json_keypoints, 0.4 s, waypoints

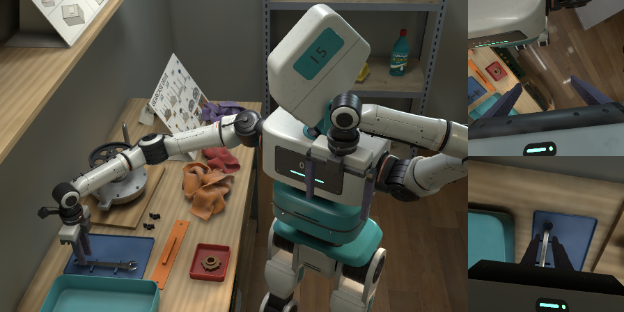R 490 -597 48, 0 1 -100, -91 -42 0, 31. L 272 139 447, 0 0 -100, 0 100 0, 128. Base. Camera 1190 489 1330, -65 -46 -61, -55 84 -4
{"right": {"points": [489.9, -597.8, 168.2, 513.0, -586.1, 48.2, 466.5, -607.6, 48.1]}, "left": {"points": [271.7, 138.6, 567.2, 271.7, 212.6, 447.2, 271.7, 64.6, 447.3]}, "base": [0.0, 0.0, 0.000]}

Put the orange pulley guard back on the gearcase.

{"right": {"points": [449.1, -557.7, 195.7, 472.7, -554.6, 75.8, 426.7, -558.3, 75.6]}, "left": {"points": [271.5, 138.8, 567.2, 271.5, 212.6, 447.2, 271.5, 64.6, 447.3]}, "base": [0.1, 0.0, 0.000]}
